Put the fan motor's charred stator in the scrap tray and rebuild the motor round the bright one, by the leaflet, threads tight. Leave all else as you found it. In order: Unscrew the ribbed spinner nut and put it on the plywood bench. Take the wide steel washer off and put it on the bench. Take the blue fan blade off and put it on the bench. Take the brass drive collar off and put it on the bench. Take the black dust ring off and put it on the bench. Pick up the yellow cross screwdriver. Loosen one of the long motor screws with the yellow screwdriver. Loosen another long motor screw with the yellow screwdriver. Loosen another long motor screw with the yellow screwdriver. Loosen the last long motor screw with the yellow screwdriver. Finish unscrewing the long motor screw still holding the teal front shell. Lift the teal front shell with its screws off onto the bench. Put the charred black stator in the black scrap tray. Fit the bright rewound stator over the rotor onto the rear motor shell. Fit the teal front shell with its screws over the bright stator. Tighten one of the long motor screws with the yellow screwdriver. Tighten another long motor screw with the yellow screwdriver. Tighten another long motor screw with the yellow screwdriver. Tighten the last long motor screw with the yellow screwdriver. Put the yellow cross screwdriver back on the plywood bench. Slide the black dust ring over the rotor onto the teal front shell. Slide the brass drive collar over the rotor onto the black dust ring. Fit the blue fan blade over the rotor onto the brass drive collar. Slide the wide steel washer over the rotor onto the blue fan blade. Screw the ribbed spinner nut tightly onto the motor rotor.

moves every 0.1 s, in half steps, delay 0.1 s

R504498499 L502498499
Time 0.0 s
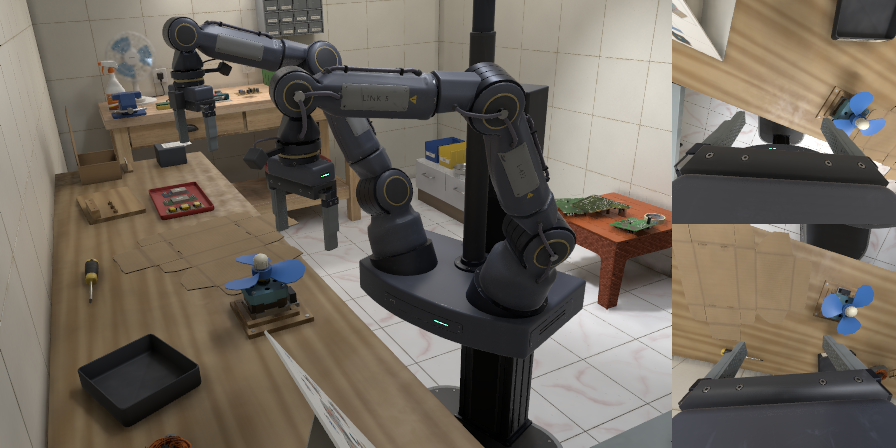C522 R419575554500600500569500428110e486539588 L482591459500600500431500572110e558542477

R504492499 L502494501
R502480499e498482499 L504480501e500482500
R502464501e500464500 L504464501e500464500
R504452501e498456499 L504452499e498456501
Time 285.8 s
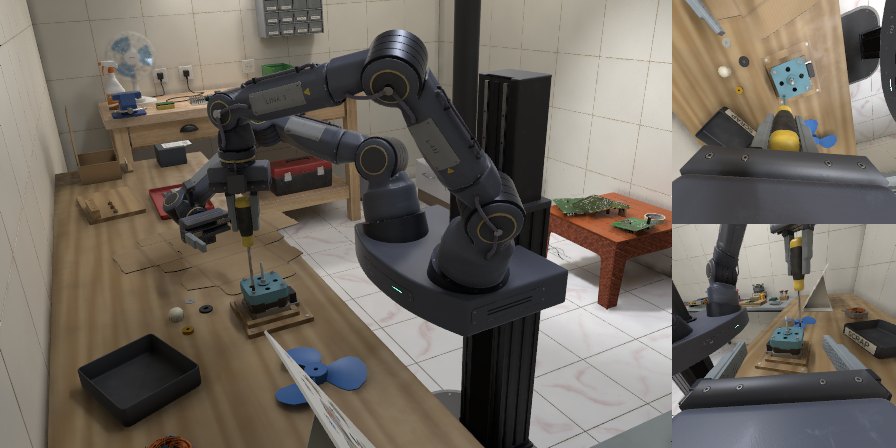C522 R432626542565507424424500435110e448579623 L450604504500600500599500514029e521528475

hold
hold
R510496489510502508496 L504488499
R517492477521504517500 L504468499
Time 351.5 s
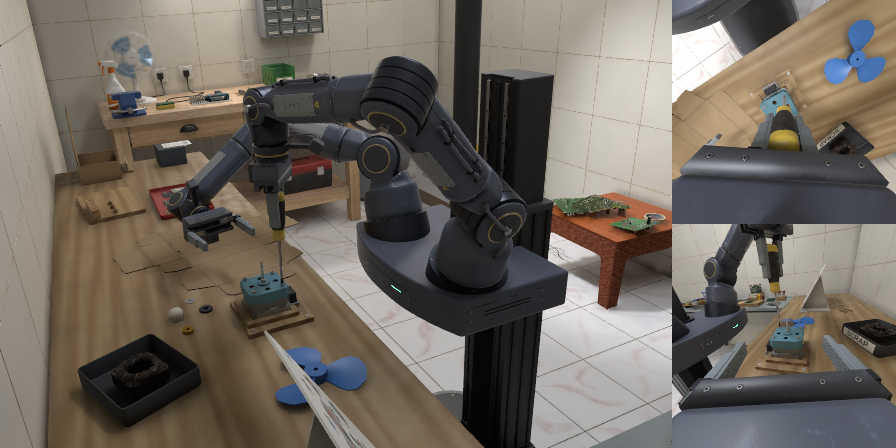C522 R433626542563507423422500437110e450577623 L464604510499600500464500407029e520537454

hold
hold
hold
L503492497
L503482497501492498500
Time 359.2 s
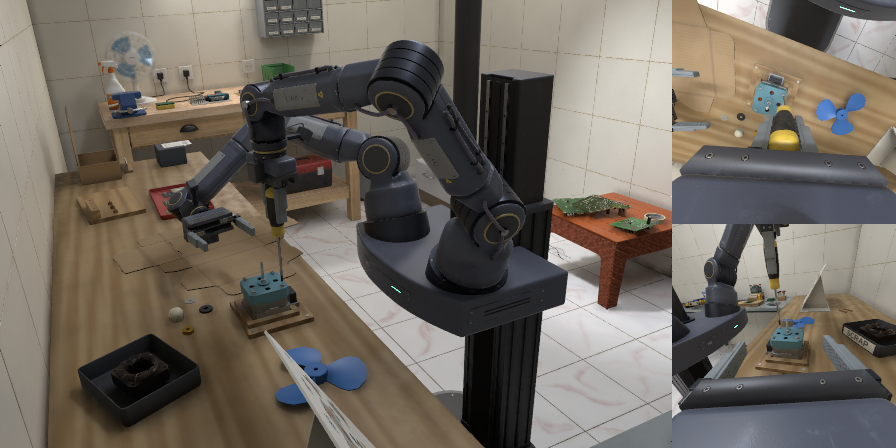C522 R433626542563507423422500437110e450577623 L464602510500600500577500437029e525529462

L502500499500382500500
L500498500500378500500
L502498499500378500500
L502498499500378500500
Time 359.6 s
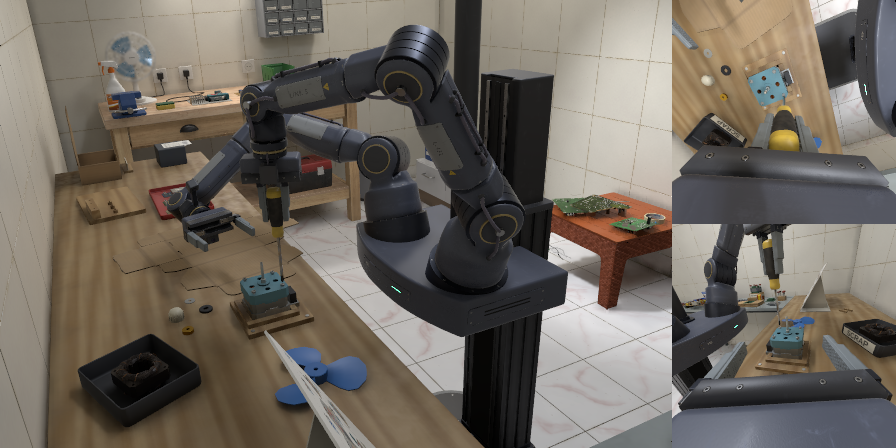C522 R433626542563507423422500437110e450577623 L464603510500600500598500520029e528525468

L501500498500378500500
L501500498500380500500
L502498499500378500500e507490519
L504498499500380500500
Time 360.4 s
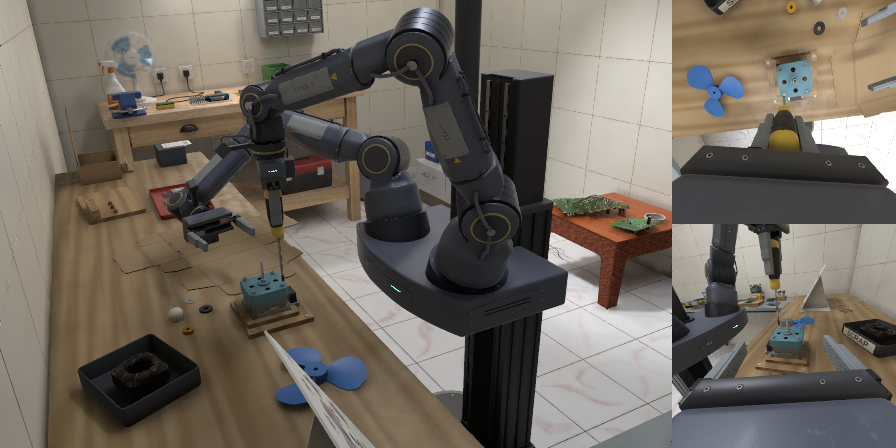C522 R433626542563507423422500437110e450577623 L464603510500600500458500591029e532520478

L504498499501378502500
L504500499501380502500
L504500499500380500500
L504498499500380500500
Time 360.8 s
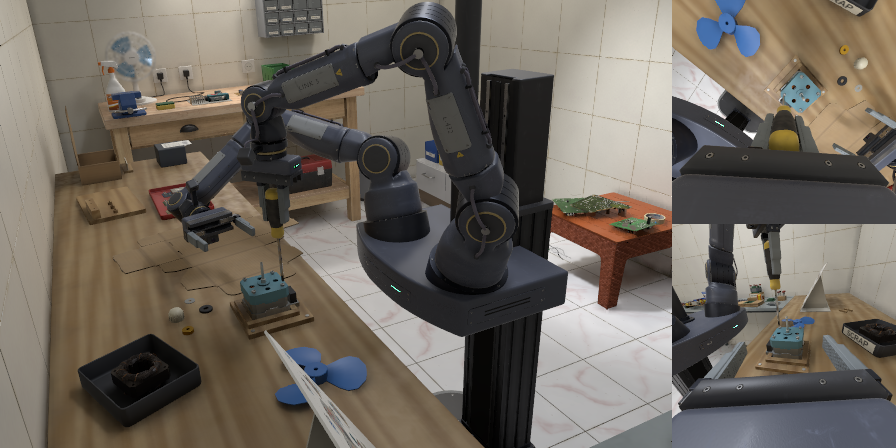C522 R433626542563507423422500437110e450577623 L464603509500600500403500524029e534518483

L502498499500378500500
L504500499500382500500
L504500499500378500500
L504500499500388500500e503498520
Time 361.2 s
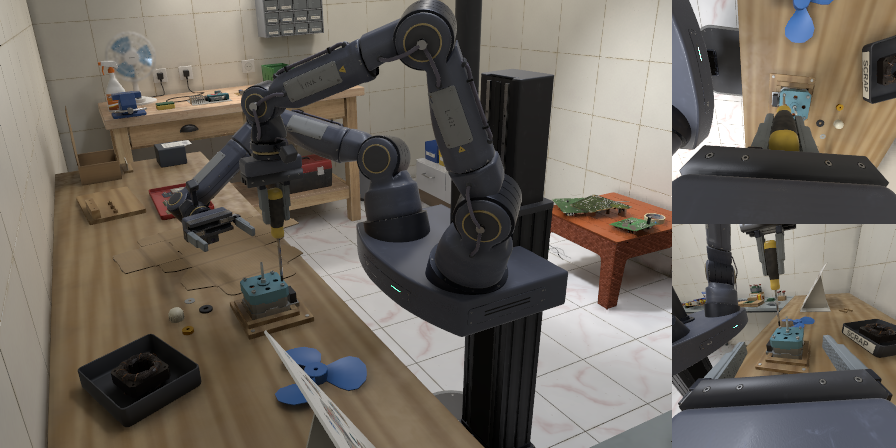C522 R433626542563507423422500437110e450577623 L464603510500600500421500439029e535517490

L502506499500430500500
L502514499500484500500
L503510497500546500500
L503504497500594500500
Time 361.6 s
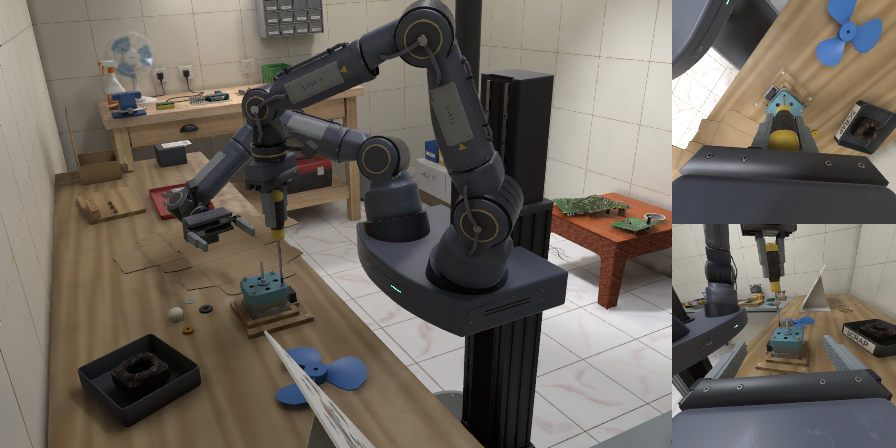C522 R433626542563507423422500437110e450577623 L464605510500600500448500415029e535517490

L503504497500618500500
L503504497500624500500
L502504499500626500500
L502504499500622500500
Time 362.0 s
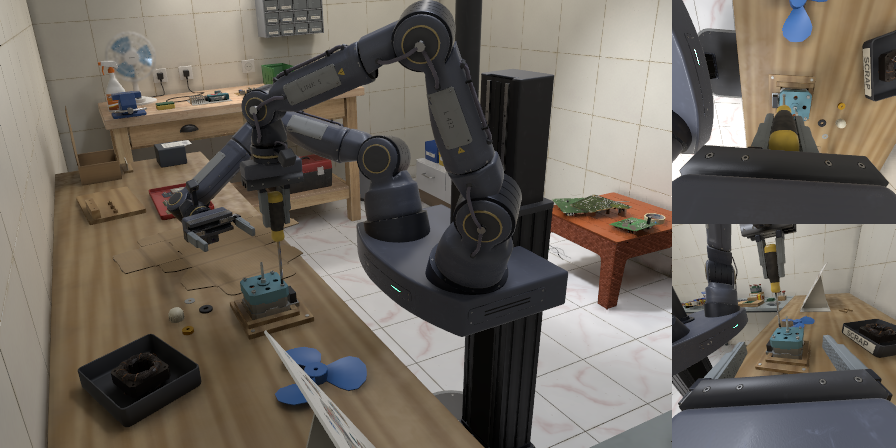C522 R433626542563507423422500437110e450577623 L464605509500600500402500482029e533518484

L502504499500622500500
L504504499500622500500
L504504499500626500500
L502504499500624500500
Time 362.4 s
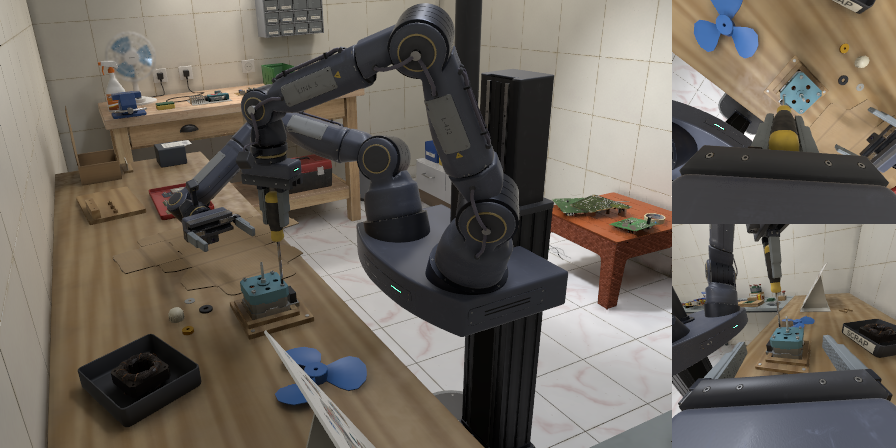C522 R433626542563507423422500437110e450577623 L464605510500600499418500557029e532519481

L502504499499622498500
L504504499499622498500
L504504499500624500500
L504504499502624499500e485516467
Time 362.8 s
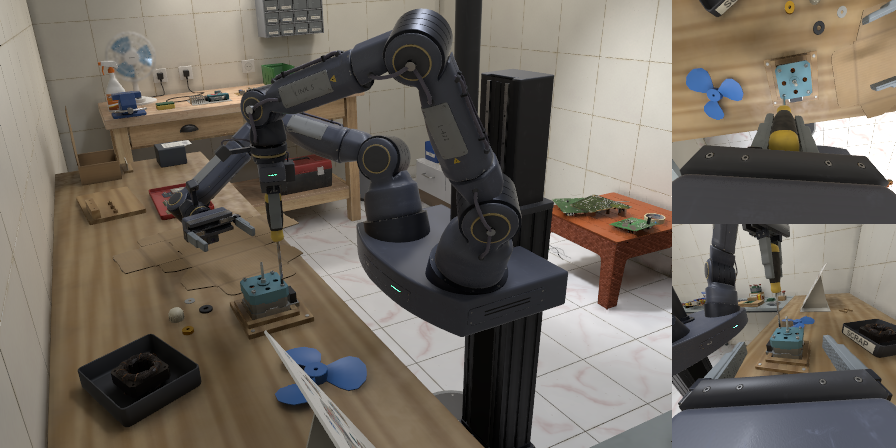C522 R433626542563507423422500437110e450577623 L464605510499600499505501600029e530522474

L504504499499622498500
L504504499499620498500
L506504498500622500500
L506504498500624500500
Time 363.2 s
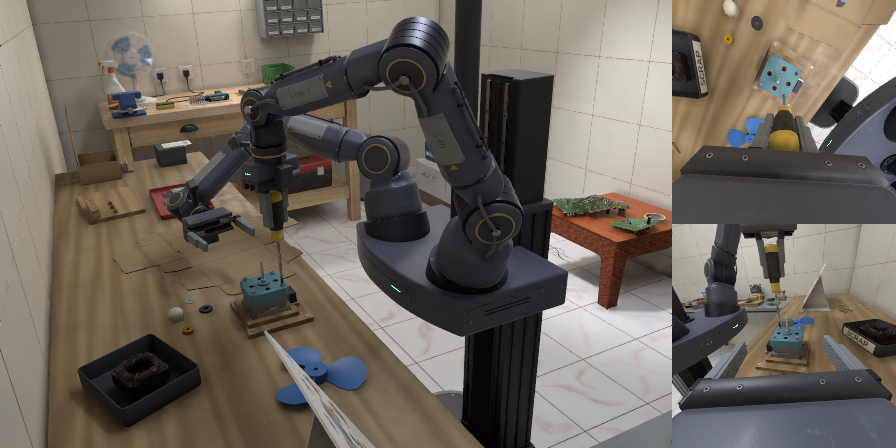C522 R433626542563507423422500437110e450577623 L464605510500600500581501559029e527525468

L506504498499622498500
L504504499499624498500
L505504497499622498500e481526468
L505504497500622500500
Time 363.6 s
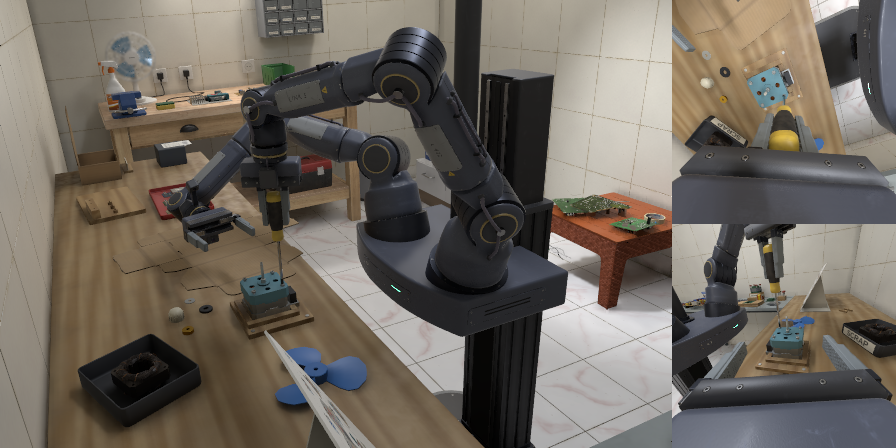C522 R433626542563507423422500437110e450577623 L464605510500600500596500473029e524529463

L505504497500622500500
L505504497500624500500
L503504497500626500500
L503504497500624500500
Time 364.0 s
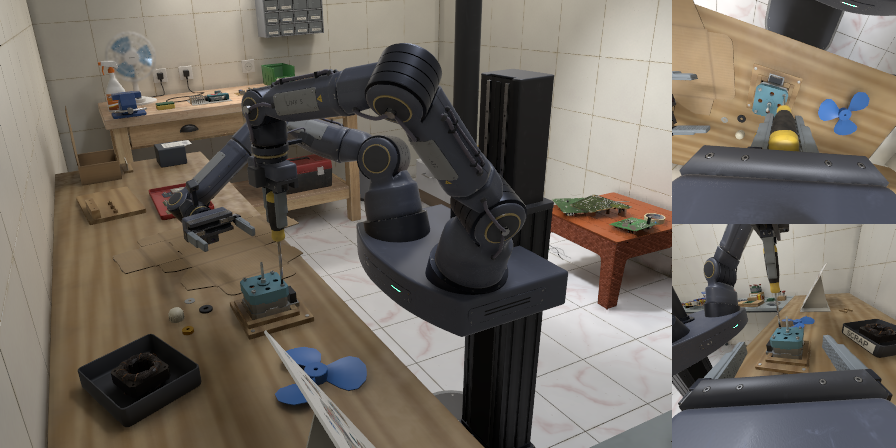C522 R433626542563507423422500437110e450577623 L464605510499600500540500408029e522534457

L503504497500624500500
L503504497500614500500e479536474
L503504497500574500500
hold
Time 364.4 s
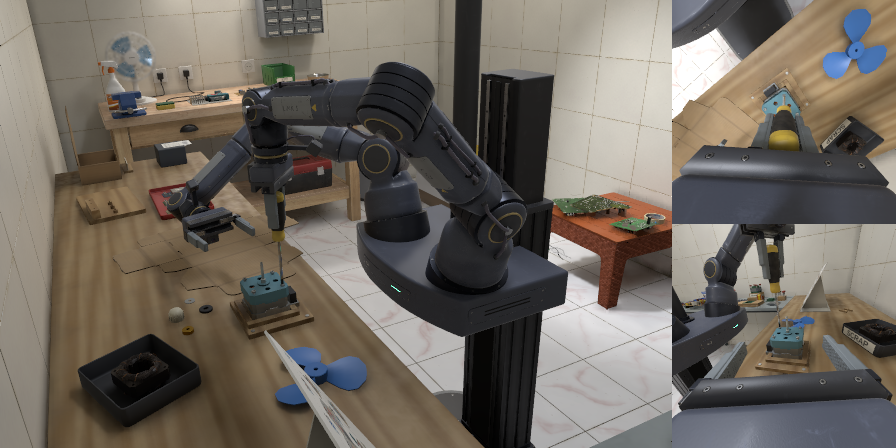C522 R433626542563507423422500437110e450577623 L464605510499600500458499409029e518539453

hold
hold
L501492498
L503482497500494500500
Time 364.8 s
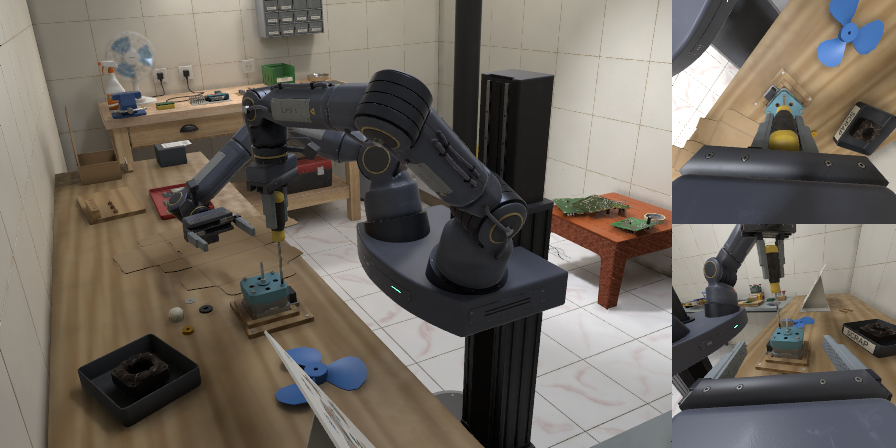C522 R433626542563507423422500437110e450577623 L464605510500600500454500411029e518539453

L504482499500452500500
L502492501500406500500
L502498501500384500500
L502498499500380500500
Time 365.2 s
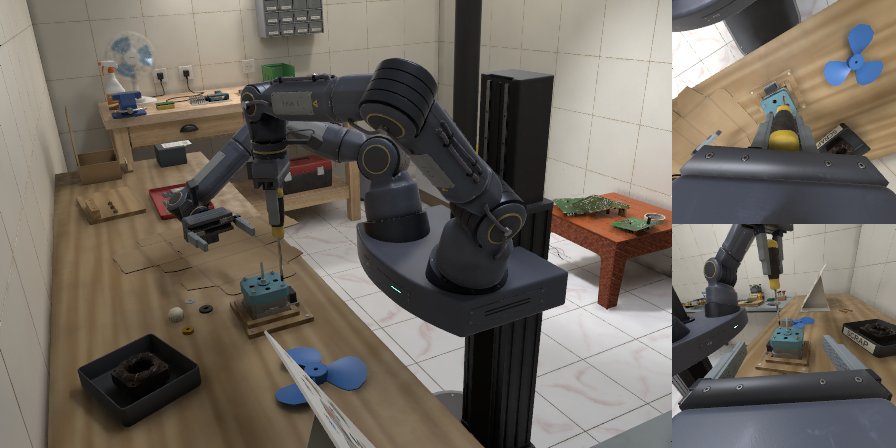C522 R433626542563507423422500437110e450577623 L464603510500600500509500400029e521535457

L501498498500380500500
L501498498500380500500
L502498499500378500500e511480520
L502498499500378500500
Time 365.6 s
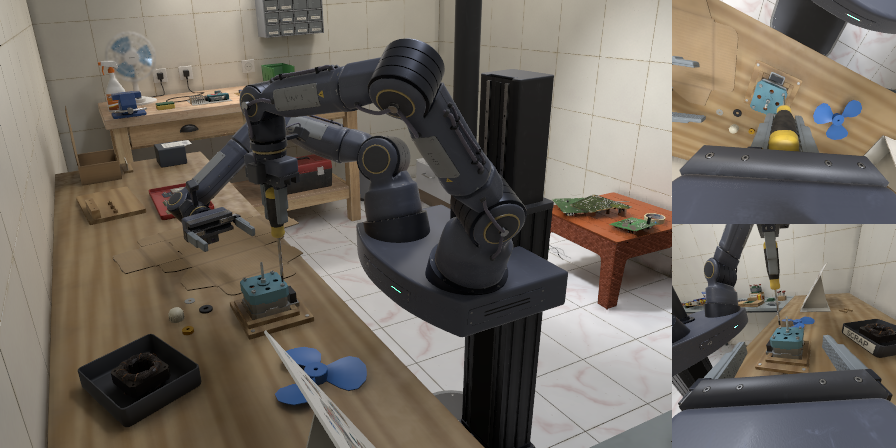C522 R433626542563507423422500437110e450577623 L464603510500600500584500445029e525529462

L504500499500378500500
L504500499500378500500
L502498499498380501500
L502498499500380500500
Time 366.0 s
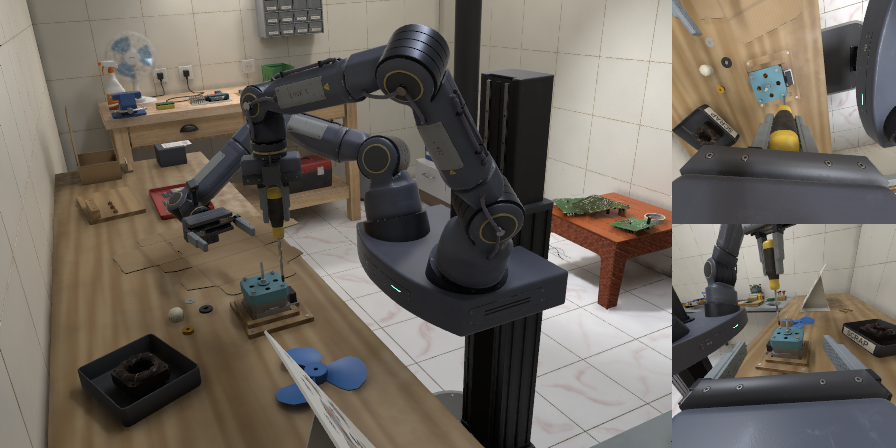C522 R433626542563507423422500437110e450577623 L464603510500600500598500520029e527526466

L502498499500378500500
L503498497500380500500
L501500498500378500500
L502500499500380500500
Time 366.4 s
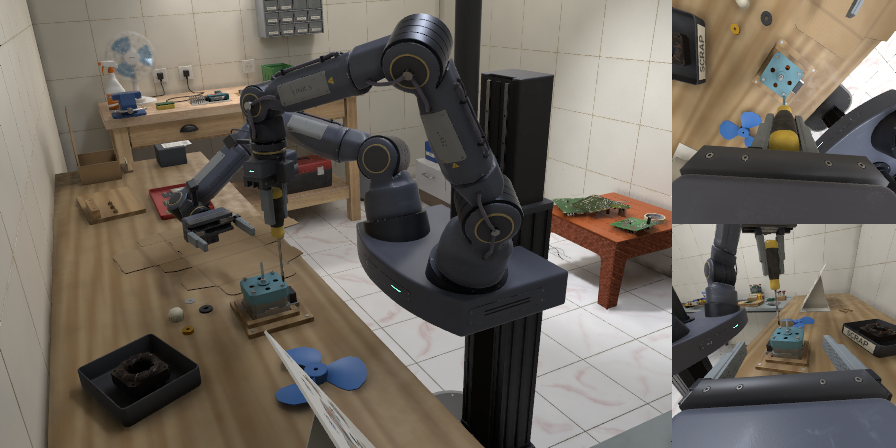C522 R433626542563507423422500437110e450577623 L464603510500600500535500594029e530522473

L502498499500378500500e507492519
L504498499501380502500
L503498497500382500500
L504498499500380500500
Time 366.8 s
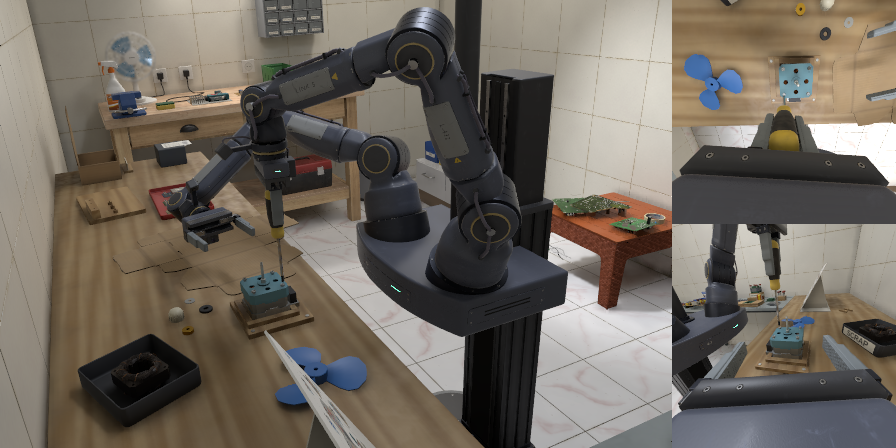C522 R433626542563507423422500437110e450577623 L464603510500600500449500586029e532520477

L502500499500378500500
L504500499500380500500
L504498499500378500500
L502498499501382502500
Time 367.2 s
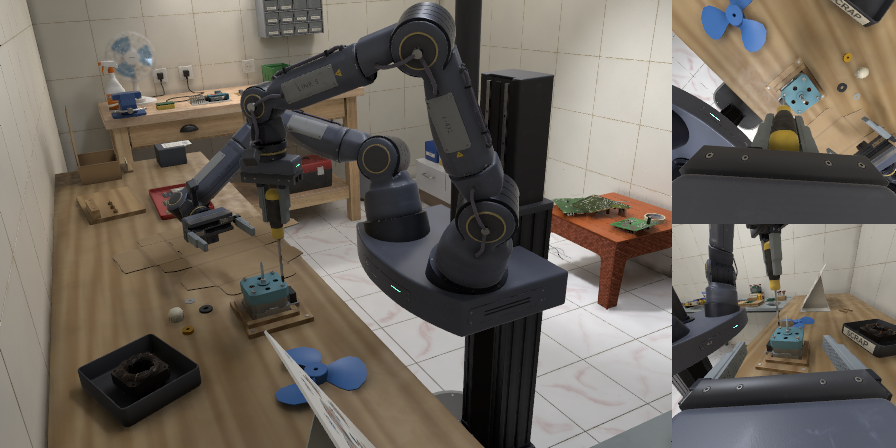C522 R433626542563507423422500437110e450577623 L464603510500600500401500514029e533518483

L502498499501378502500
L504500499500380500500
L504500499500380500500
L502500499500386500500
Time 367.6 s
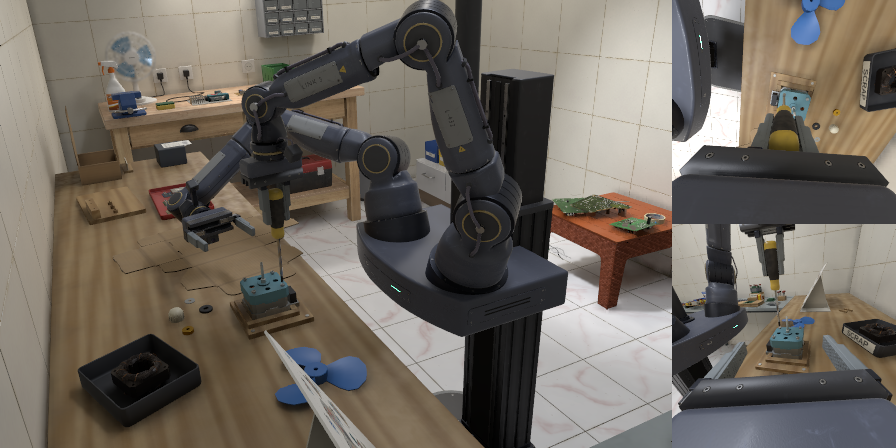C522 R433626542563507423422500437110e450577623 L464603510500600500420500440029e535517487

L504506499500428500500e497500511
L504514499500482500500
L503510497500546500500
L502504499500594500500
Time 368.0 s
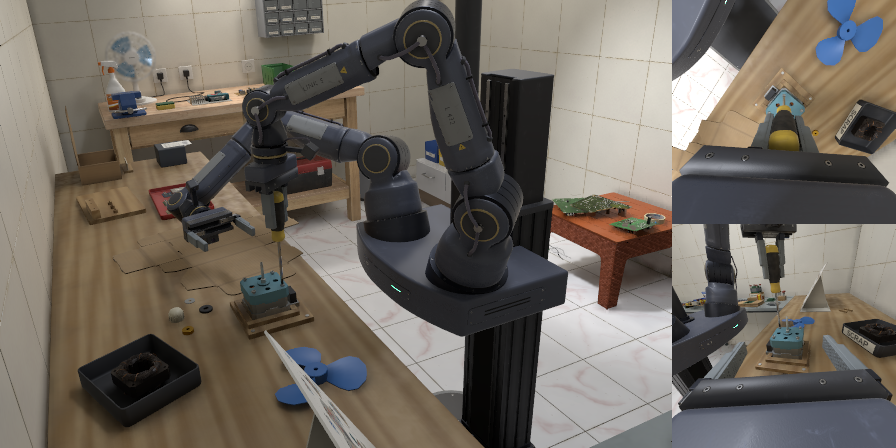C522 R433626542563507423422500437110e450577623 L464605510500600500440500420029e534517489

L502504499500616500500
L502504499500622500500
L504504499502624499500
L503504497502624499500
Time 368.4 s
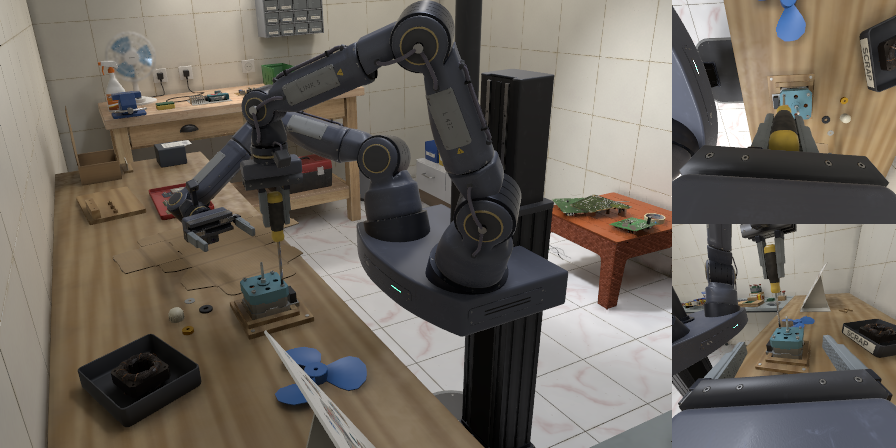C522 R433626542563507423422500437110e450577623 L464605510500600499400500493029e533518484

L504504499502624499500
L504504499500622500500
L504504501500622500500
L504504499499624498500
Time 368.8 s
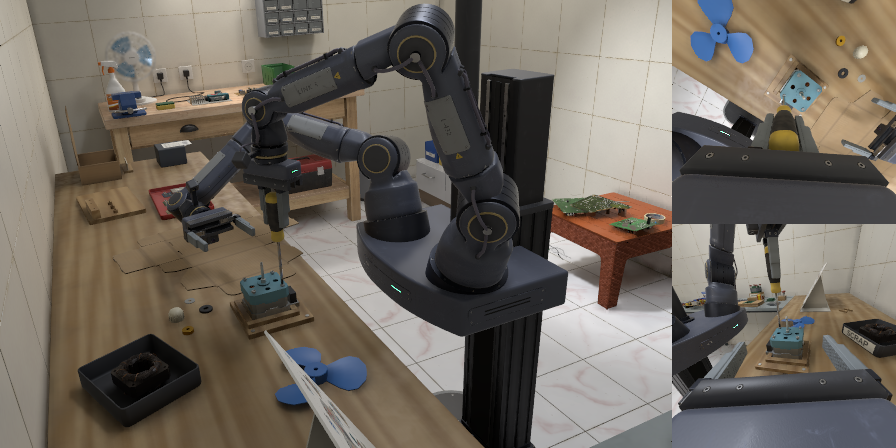C522 R433626542563507423422500437110e450577623 L464605510499600499433500574029e532520479

L502504499499622498500
L504504499501622498500
L504504499499622498500
L506504498499624498500e484518469
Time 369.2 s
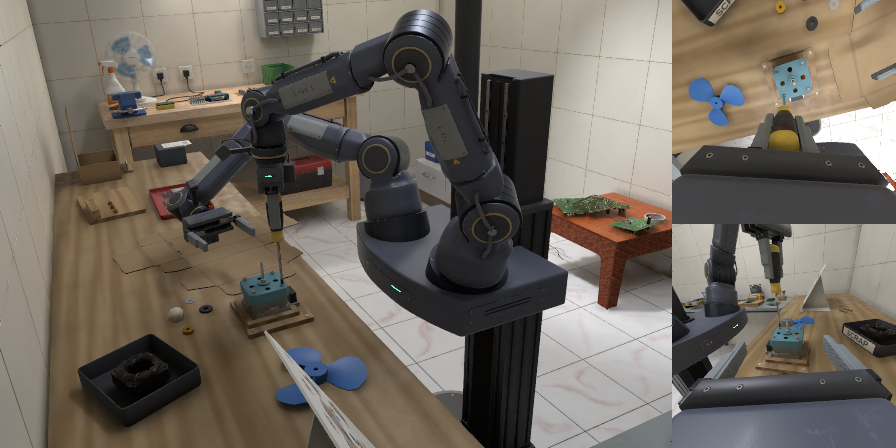C522 R433626542563507423422500437110e450577623 L464605510499600500515500599029e529522474

L506504498499624498500
L506504498499622498500
L506504498499622498500
L504504499499624498500
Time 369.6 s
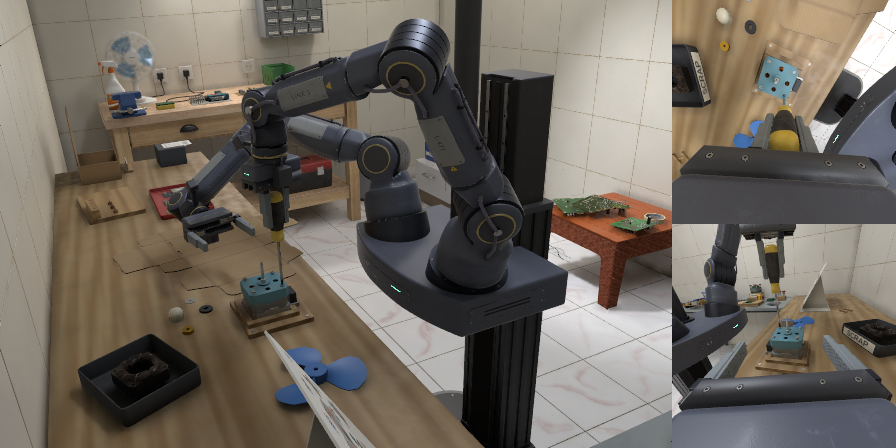C522 R433626542563507423422500437110e450577623 L464605510499600500587501549029e527525468

L503504497499622498500
L505504497499622498500
L505504497500624500500
L505504497500622500500e480528470
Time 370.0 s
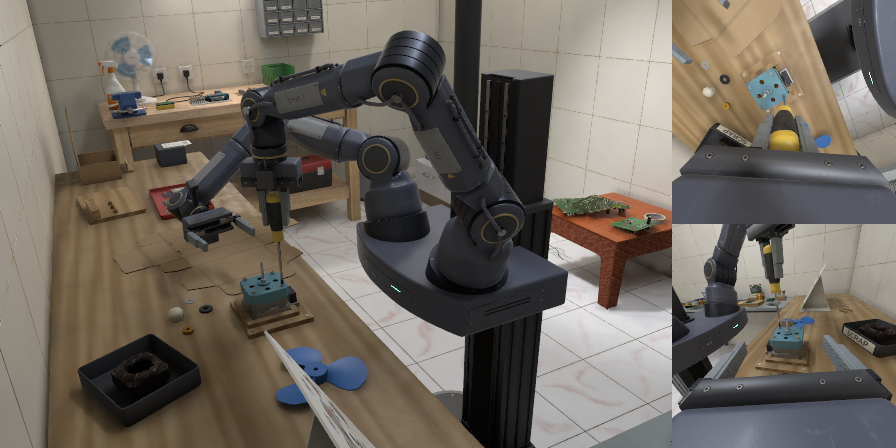C522 R433626542563507423422500437110e450577623 L464605510499600500593501463029e525529462

L503504497498624501500
L503504497500622500500
L503504497500624500500
L503504497500624500500
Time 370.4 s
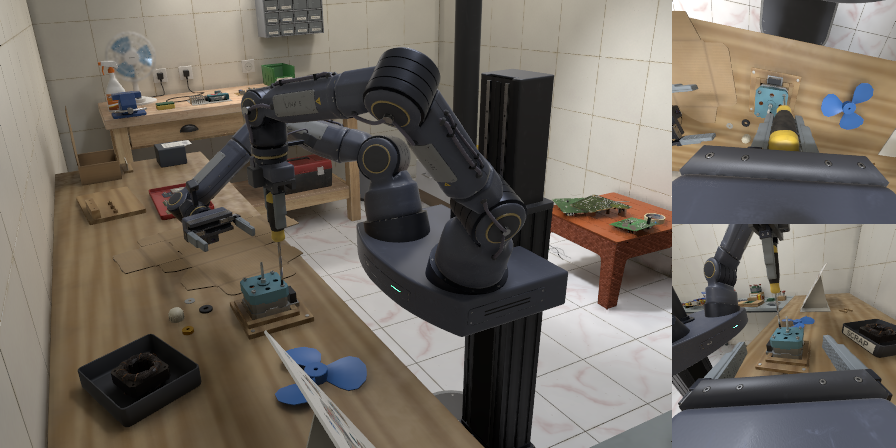C522 R433626542563507423422500437110e450577623 L464605510500600500528500404029e521534457

L503504497500622500500
L503504497500614500500e477536475
L504504499500574500500
L502504499500530500500
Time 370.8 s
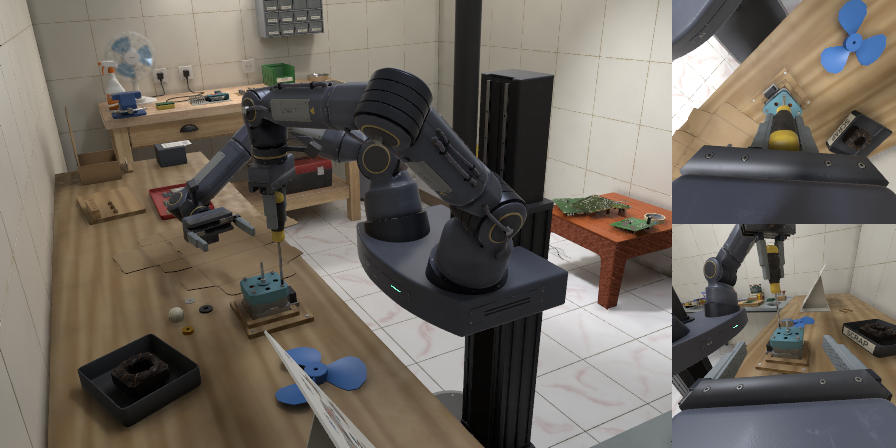C522 R433626542563507423422500437110e450577623 L464605510500600500456500410029e518540452

hold
hold
L503492497
L503482497502492499500
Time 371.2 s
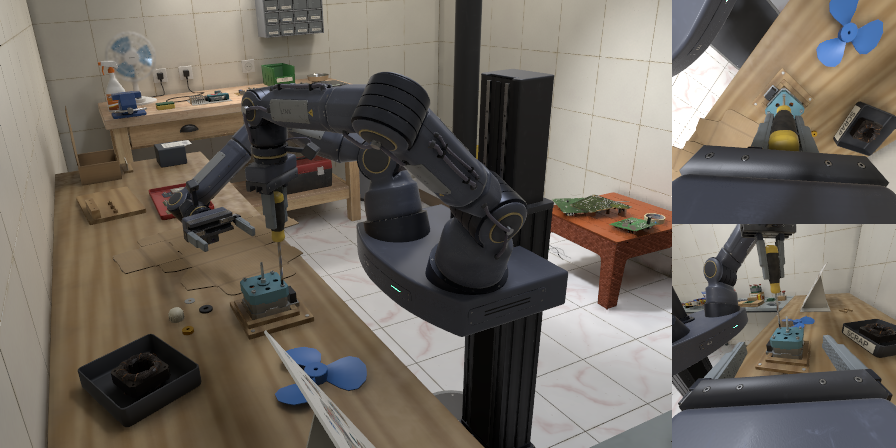C522 R433626542563507423422500437110e450577623 L464605510500600500454500411029e518540452

L504482499500452500500
L502492499500408500500
L502498499500388500500
L502498499500384500500
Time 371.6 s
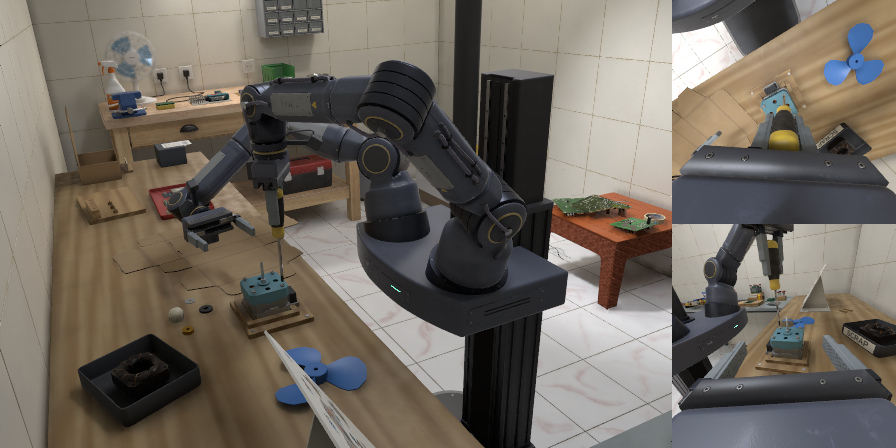C522 R433626542563507423422500437110e450577623 L464603510500600500498500400029e520537455

L502498499500384500500
L502498499500386500500e511480520
L502498499500384500500
L504500499500382500500
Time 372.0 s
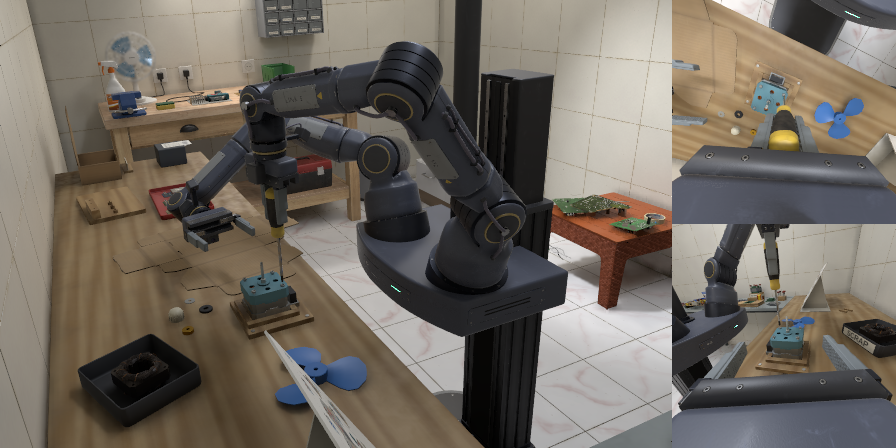C522 R433626542563507423422500437110e450577623 L464603510500600500582500442029e524530461

L504498499498386501500
L504498499498382501500
L502498499500384500500
L502500499500382500500
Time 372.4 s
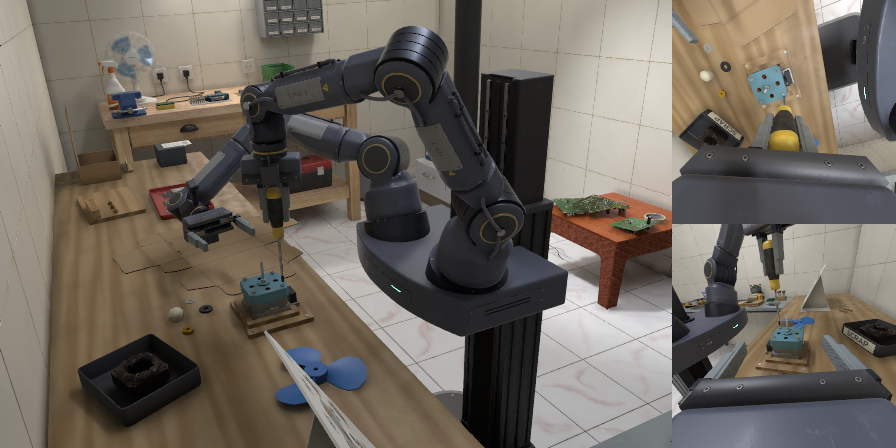C522 R433626542563507423422500437110e450577623 L464603510500600500597500524029e527526466

L502500499500382500500
L502498499501384502500e508490516
L503498497501382502500
L503500497500382500500
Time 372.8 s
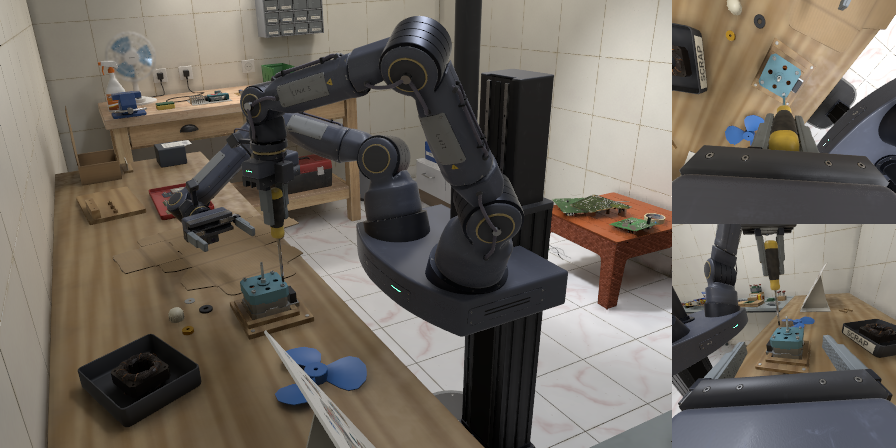C522 R433626542563507423422500437110e450577623 L464603510500600500544500590029e529523471

L504500499500382500500
L502498499500384500500
L502498499500382500500
L502498499500382500500
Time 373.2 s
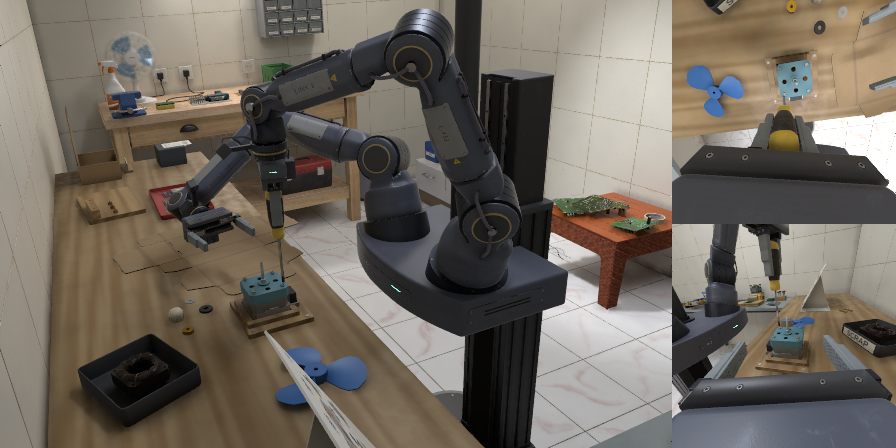C522 R433626542563507423422500437110e450577623 L464603510500600500459500591029e531521476

L502498499501384502500
L504500499501392502500
L504508499500430500500
L502514499500482500500
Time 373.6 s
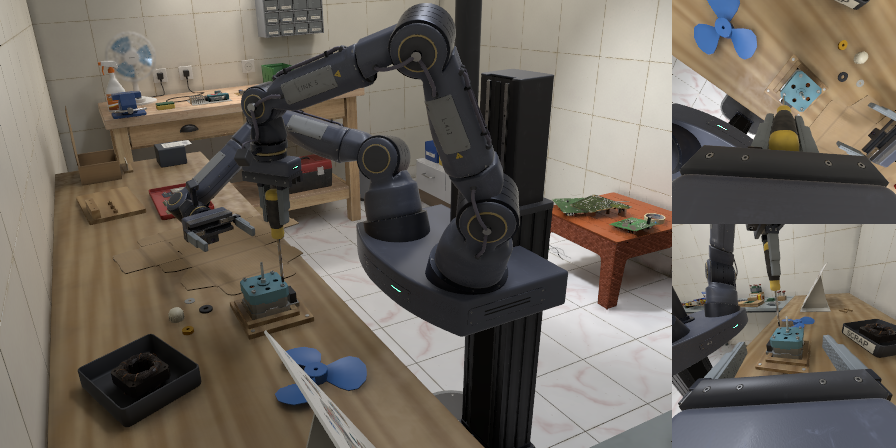C522 R433626542563507423422500437110e450577623 L464604510500600500409500542029e532519481

L502512499500544500500
L504504499502592499500
L504504499502614499500
L504504499500618500500
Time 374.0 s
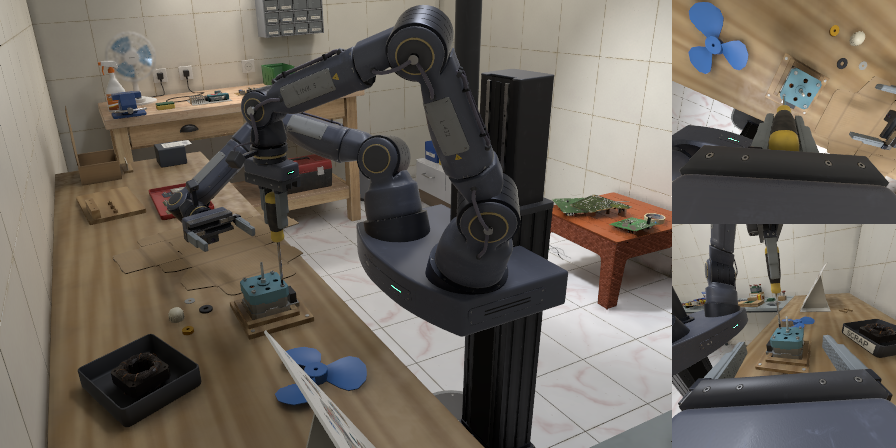C522 R433626542563507423422500437110e450577623 L464605510499600500442500581029e531520478

L504504501500622500500
L504504499499620498500e486516469
L504504499499624498500
L503504497501612498500
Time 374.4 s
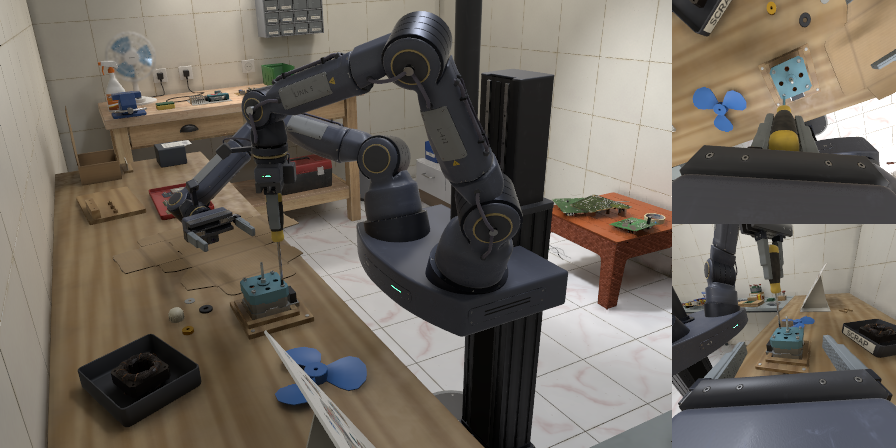C522 R433626542563507423422500437110e450577623 L464605510499600499514501599029e529522474

L506504498502576499500
L506504498500530500500
L504504501
hold
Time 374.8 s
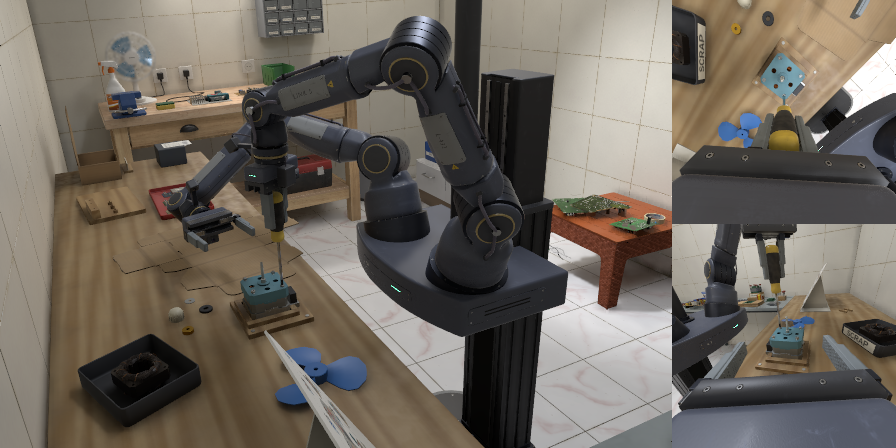C522 R433626542563507423422500437110e450577623 L464605510499600500553501585029e528524470

L504504499501510498500
L504504499501532498500
L504504501499554498500
L504504501500566500500
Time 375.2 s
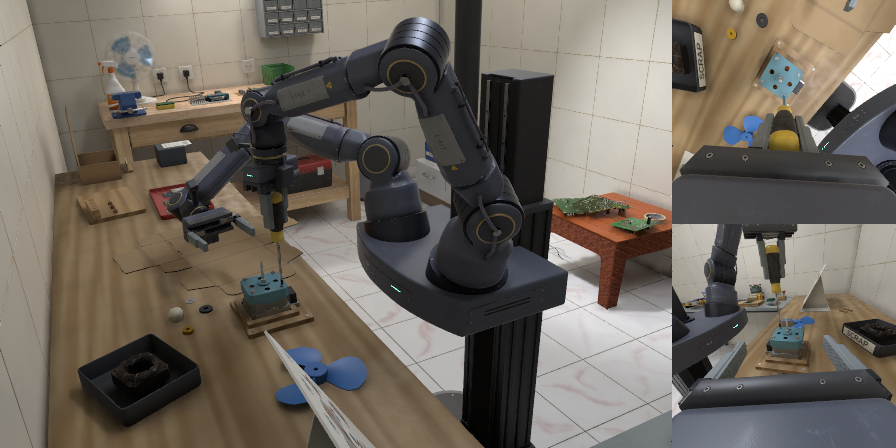C522 R433626542563507423422500437110e450577623 L464605510499600499568501573029e528524469

L504504501502564499500
L504504499502544499500
hold
hold
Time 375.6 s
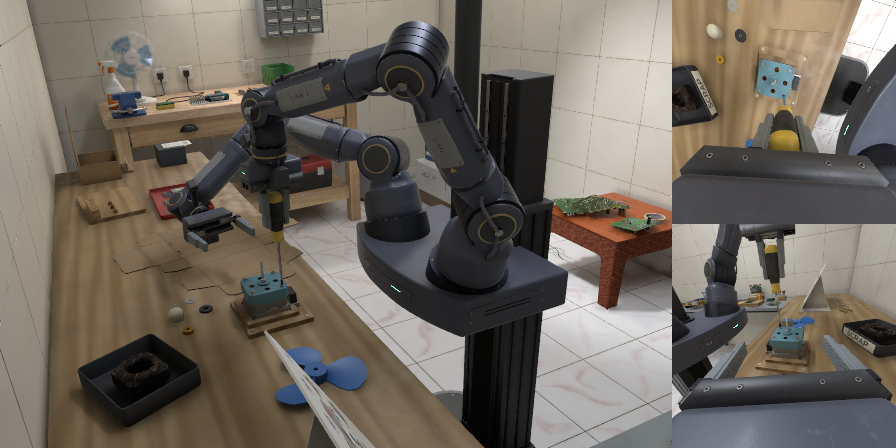C522 R433626542563507423422500437110e450577623 L464605510499600500585501552029e527525468

L504502501499496498500
L504500501499486498500
L504490499502486499500
L504480499502492499500
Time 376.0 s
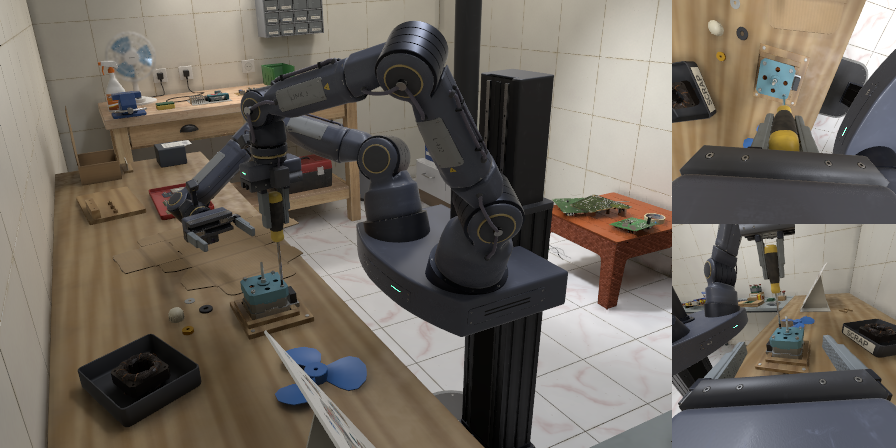C522 R433626542563507423422500437110e450577623 L464605510499600500582501558029e527525468

L501480498500488500500
L495490497500476500500
L489496497500454500500
L484498494500432500500
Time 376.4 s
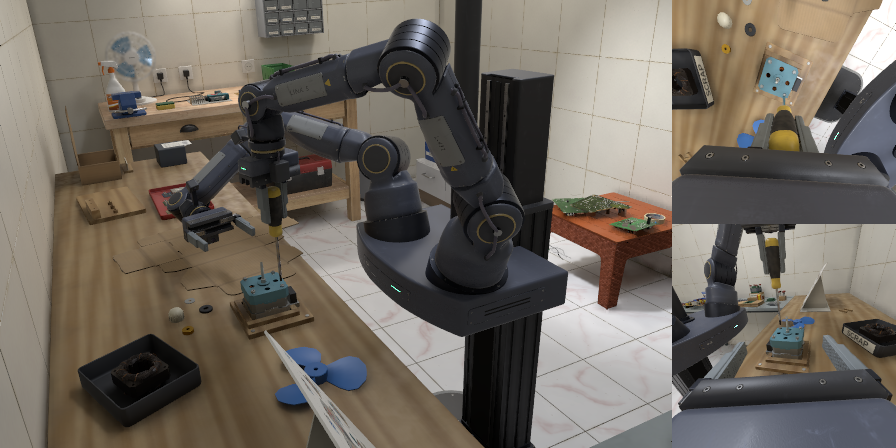C522 R433626542563507423422500437110e450577623 L462602510500600500569500573029e527524470

L477496491500414500500
L475494492500402500500
L473494492500396500500
L473496492501396502500e484504519
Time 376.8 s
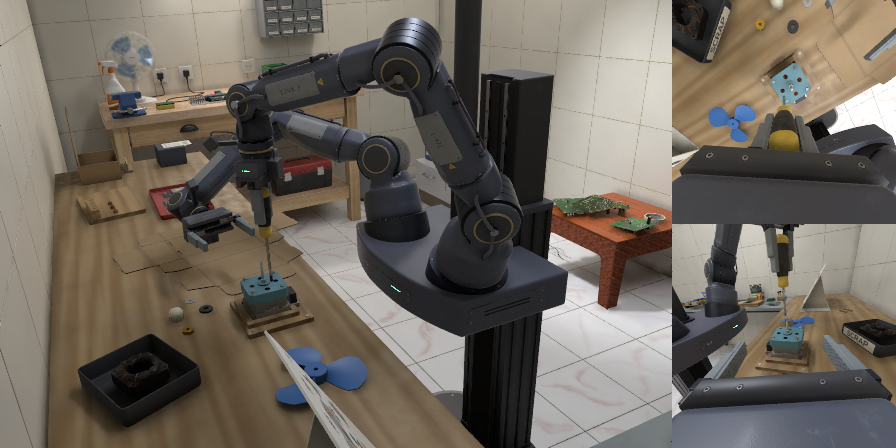C522 R433626542563507423422500437110e450577623 L458602508500600500516500599029e526524473

L474496494501394502500
L477496500501396502500
L479496507500396500500
L481496513500398500500
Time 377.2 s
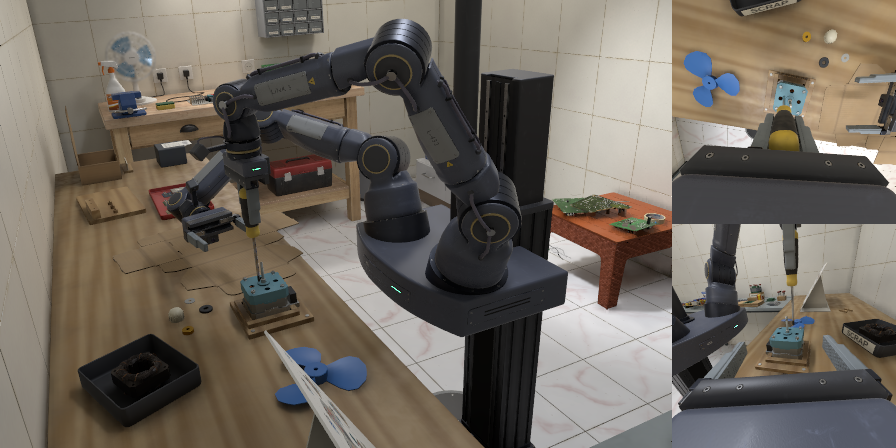C522 R433626542563507423422500437110e450577623 L452601508500600500441500581029e523524478

L482498517500396500500
L485498521501396502500
L488498524501396502500
L488498524500396500500
